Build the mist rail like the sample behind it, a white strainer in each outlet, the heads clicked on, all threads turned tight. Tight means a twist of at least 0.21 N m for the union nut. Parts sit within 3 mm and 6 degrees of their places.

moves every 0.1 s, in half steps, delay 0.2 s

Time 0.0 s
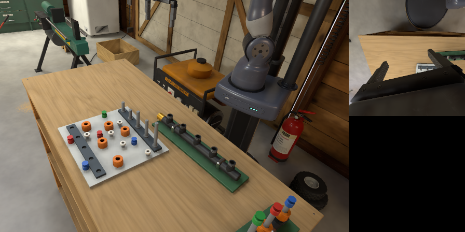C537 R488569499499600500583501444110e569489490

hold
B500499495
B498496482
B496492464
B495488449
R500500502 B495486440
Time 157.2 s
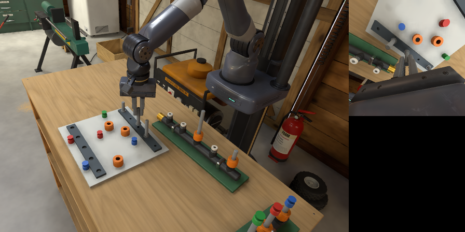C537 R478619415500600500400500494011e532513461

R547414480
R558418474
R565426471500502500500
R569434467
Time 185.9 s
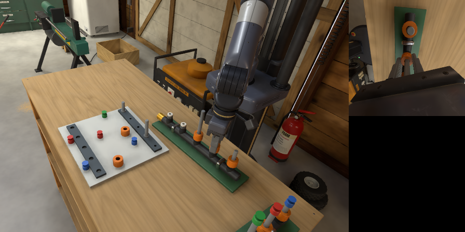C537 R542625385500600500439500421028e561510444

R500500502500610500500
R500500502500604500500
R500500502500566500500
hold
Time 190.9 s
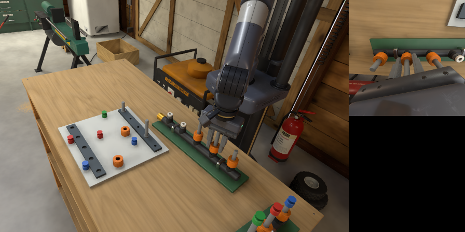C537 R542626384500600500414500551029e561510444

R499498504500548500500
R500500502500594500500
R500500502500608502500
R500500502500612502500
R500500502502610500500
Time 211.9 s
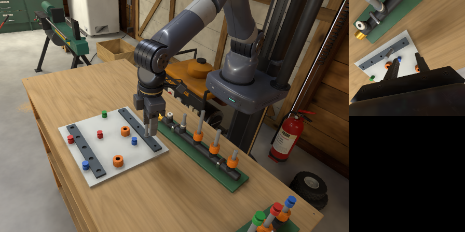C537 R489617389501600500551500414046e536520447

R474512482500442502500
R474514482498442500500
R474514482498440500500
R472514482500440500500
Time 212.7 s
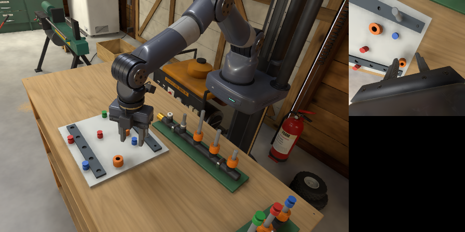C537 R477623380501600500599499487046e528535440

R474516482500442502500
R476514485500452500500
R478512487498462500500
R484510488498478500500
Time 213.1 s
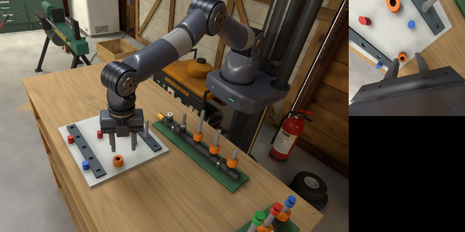C537 R471627376500600501596500528046e524545437

R487508492
R492504497
R498500500
hold
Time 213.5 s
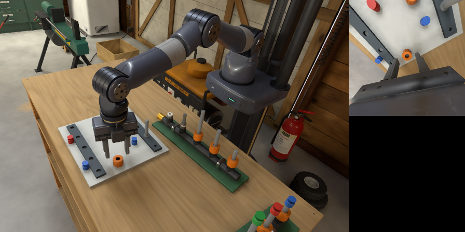C537 R468629374500600500593500537046e522552436

hold
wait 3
R504506503
R506516503
R504524501
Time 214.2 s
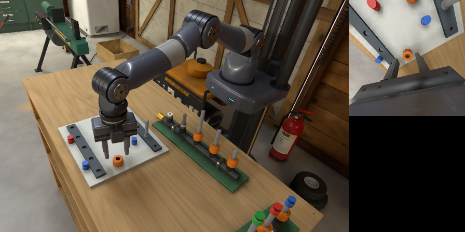C537 R468630374500600500593500537046e522552436

R502526500
R500522502
R500516502
R500510502
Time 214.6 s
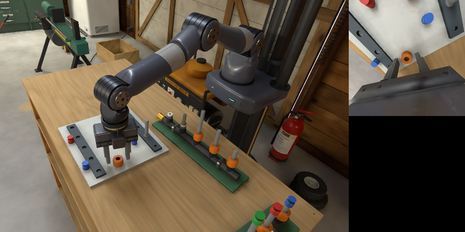C537 R469635373500600500593500537046e522554435

R502504502
hold
hold
R500498502500500500460
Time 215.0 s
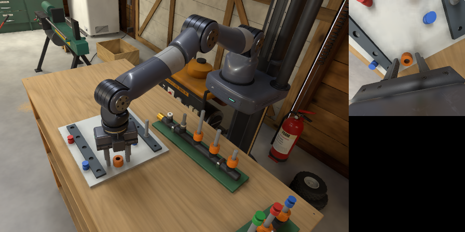C537 R469637373500600500593500537046e522555435

R500498502500500500460
R500500502500500500460
hold
hold
hold
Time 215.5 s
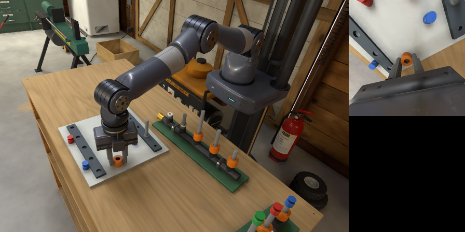C537 R469637373500600500593500537029e522556435

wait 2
R501484504500494500500
R503468505500484500500
R512454512500470500500
R524450519500458500500
R535450527500448500500
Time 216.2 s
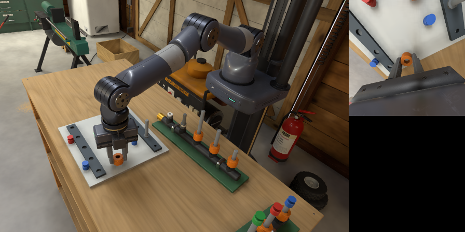C537 R469633374500600500590500545029e523550436

R544452534500444500500
R549456539500442500500
R551460541500440498500
R553464542500440498500
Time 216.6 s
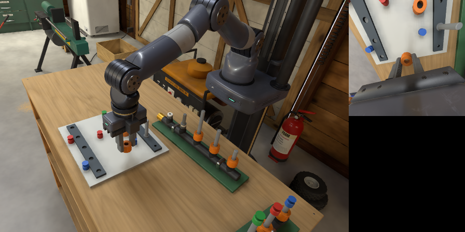C537 R477623380500600500566500575029e529532441

R553466542500442500500
R555468542500440500500
R555470544500440498500
R555472544500442498500
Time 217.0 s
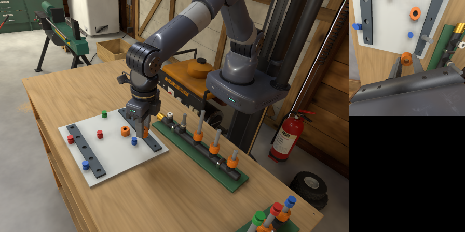C537 R489615388500600500526500597029e538518448

R555474544500440500500
R556476544500440500500
R558480546500440498500
R558484546500440498500
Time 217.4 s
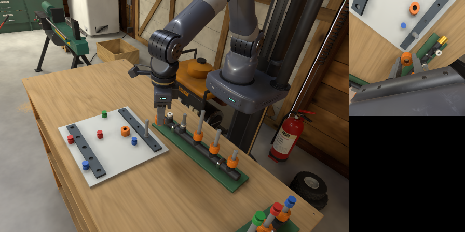C537 R501610397499600500481500598029e546507456

R556488544500444500500
R549496539500452500500
R538504532500464498500
R524510519500482498500
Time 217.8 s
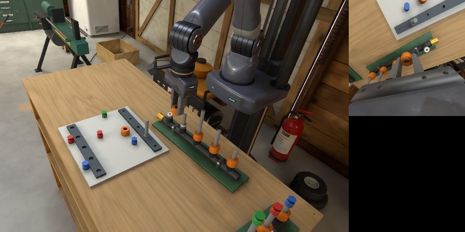C537 R513607407500600500441500581029e554500464

R512512512
R505508505500500500500
hold
hold
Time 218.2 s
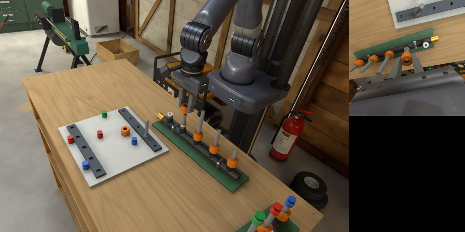C537 R518609410500600500432500573029e555499465

hold
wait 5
R500508502
R498516502
R498526502
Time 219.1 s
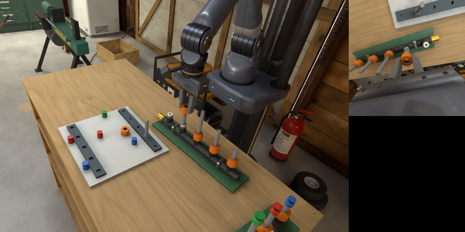C537 R518610410500600500432500573029e555499464

R500532502
R502528502
R502520502
hold
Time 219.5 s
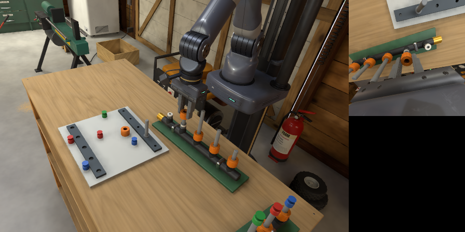C537 R517616410500600500432500573029e553501462

R500502502
hold
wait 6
R502516502
R501530504
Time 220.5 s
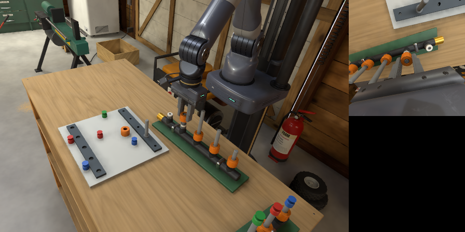C537 R517618410500600500432500573029e552502461

R502528502
R500516502
R500512502
R500510502
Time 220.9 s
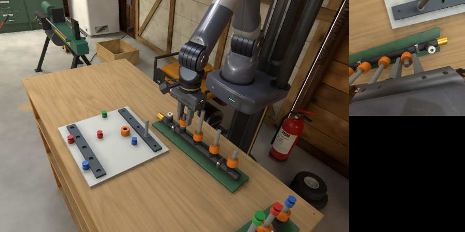C537 R518623410500600500432500573029e550504458

hold
R500502502
hold
hold
R500502502500546502500
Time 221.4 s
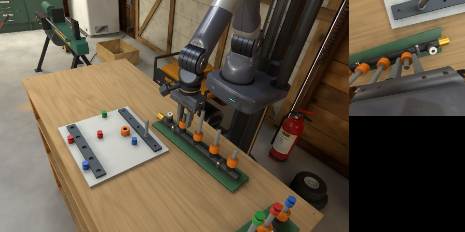C537 R518625410500600500432500573029e550504458

R500500502500592502500
R500500502500610500500
R500500502500612500500
R500500502502612502500
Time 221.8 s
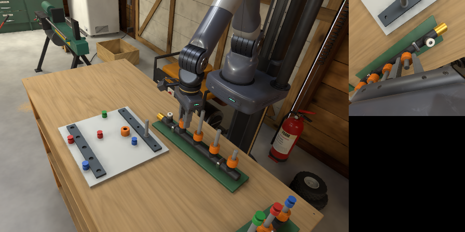C537 R518625410500600500480500598029e550504458

R500500502502612502500
R500500502500612500500
R500500502500612500500
R500500502502610500500
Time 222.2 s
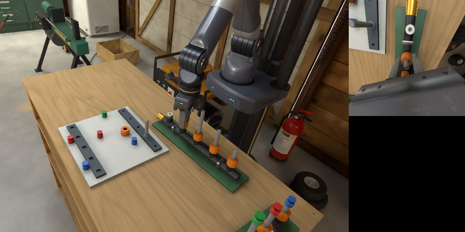C537 R518625410500600500560500580029e550504458

R500500502502610500500
R500500502502612500500
R500500502500612500500
R500500502500612500500
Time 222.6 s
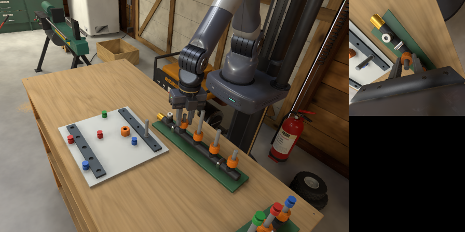C537 R518625410500600500599500510029e550504458

R500500502502612500500
R500500502502612500500
R500500502500612500500
R500500502500612502500
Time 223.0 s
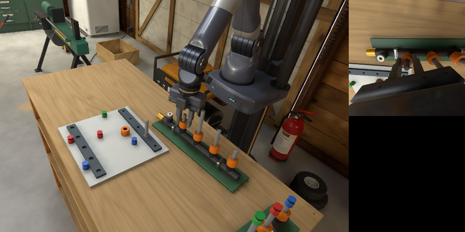C537 R517625410500600500574500433029e550504457

R500500502502610502500
R500500502502610500500
R500500502502612500500
R500500502502612500500
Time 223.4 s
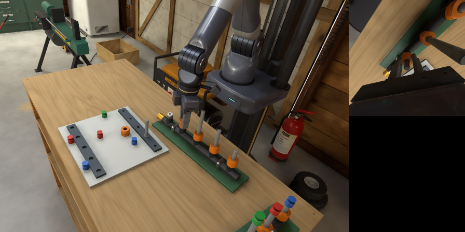C537 R517625410500600499500499400029e550504458

R500500502502612500500
R500500502502612500500
R500500502502612500500
R500500502502612500500
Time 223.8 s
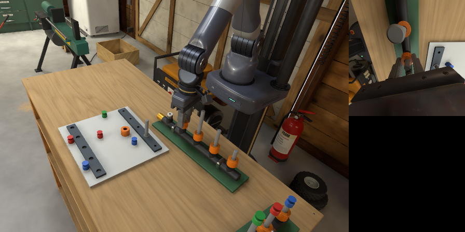C537 R517625410500600499425500433029e550504458

R500500502502610500500
R500500502502612500500
R500500502500604500500
R500500502500566500500
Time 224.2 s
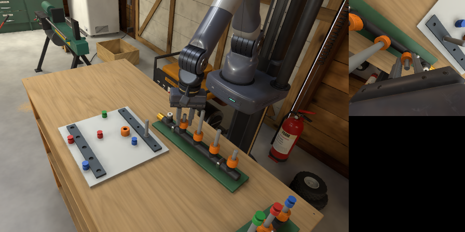C537 R517625410500600500401500511029e550504458

hold
hold
R500500502500500500500
R500500502500500500510
